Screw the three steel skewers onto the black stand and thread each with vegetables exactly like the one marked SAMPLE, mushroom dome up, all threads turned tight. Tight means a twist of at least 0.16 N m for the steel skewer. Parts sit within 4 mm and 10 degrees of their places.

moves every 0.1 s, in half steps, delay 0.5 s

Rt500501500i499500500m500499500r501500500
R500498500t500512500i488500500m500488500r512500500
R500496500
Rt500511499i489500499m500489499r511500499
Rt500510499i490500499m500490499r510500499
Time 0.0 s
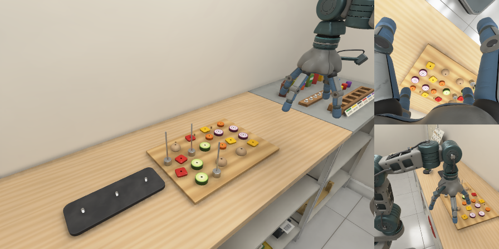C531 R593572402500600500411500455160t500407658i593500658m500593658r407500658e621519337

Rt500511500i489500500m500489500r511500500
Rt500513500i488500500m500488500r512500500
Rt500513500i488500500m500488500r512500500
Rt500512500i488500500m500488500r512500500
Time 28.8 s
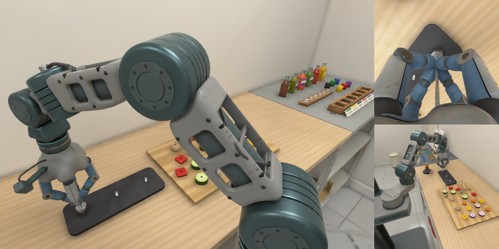C531 R427611344499600500438499579008t500484655i511500653m500511653r487500654e492524320

R502498501500390500500m500495497
R502498501500390500500
R502500501500388500500
R502500501500388500500m500495497
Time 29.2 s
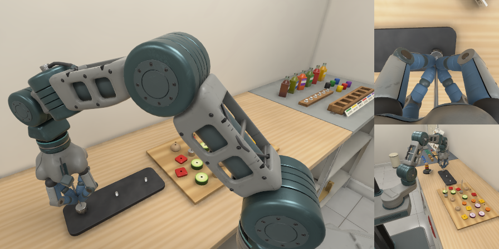C531 R427611344500600500400500508007t500484655i511500653m500510652r488500654e493524322

R502500501500388500500m500499499
R502500501500388500500m500501500
R499500502500390500500
R499500502500390500500
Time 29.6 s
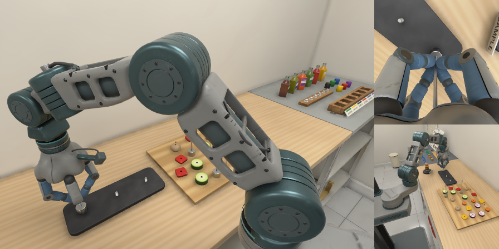C531 R427611343500600500427500431006t500484655i513500653m500509652r488500654e494525325

R500500500499388502500i500500501m500502501r498500501
R500498500499390502500t500499503i504500504m500506505r497500504
R500498500500406500500m500506505
R501500498500428500500t500501502i501500503m500504504r499500503
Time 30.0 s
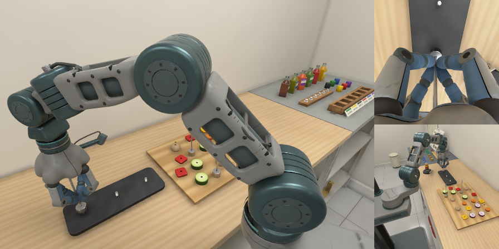C531 R427611343500600500502500400006t500484655i513500653m500510652r488500654e494526327

R500500500500460500500t500504500i498500501m500499502r503500501
Rt500505500i496500501m500497501r505500500
R500500500t500505500i495500500m500495500r505500500
Rt500505500i495500500m500494500r505500500
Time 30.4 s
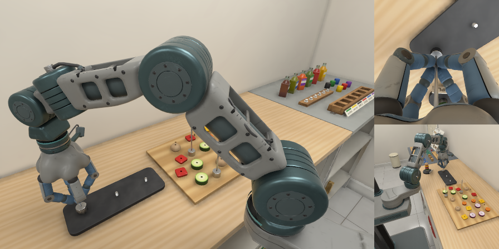C531 R427611344500600500575500434009t500484656i514500655m500512653r486500655e495527329

Rt500506500i494500500m500494500r506500500
R500500500500504500500t500501499m500494499r506500499
R500500500500528500500t500505497i494500497m500493496r507500496
R503500499500556500500t500512493i483500489m500482489r518500489
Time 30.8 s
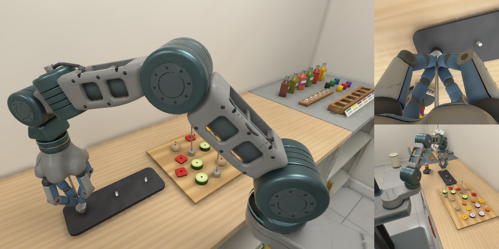C531 R427611344500600500593500463009t500487657i515500657m500515658r487500658e495527330

R502500501500584500500t500519488i473500481m500475482r526500481
R500500500500602500500t500522486i469500477m500471479r531500477
R503498499500610500500t500523484i467500474m500469476r533500474
R503498499500612500500t500523485i467500475
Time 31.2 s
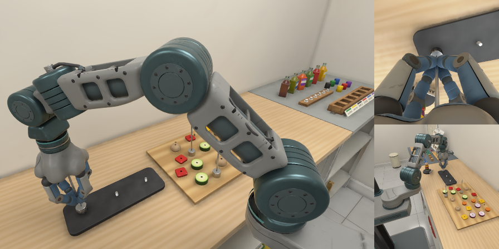C531 R427611344500600500592500461003t500490659i511500659m500511659r490500659e495527329

R503498499500612500500
R503498499500612500500t500522485
R503498499501612498500
R503498499501612498500
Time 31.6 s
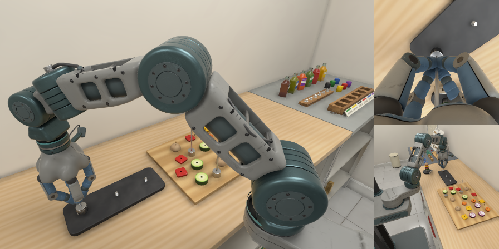C531 R427611344500600500557500418000t500491657i509500657m500509657r492500657e495526329

R503498499500612500500
R503498499500612500500
R501498498498612499500e494496483
R501498496500612500500
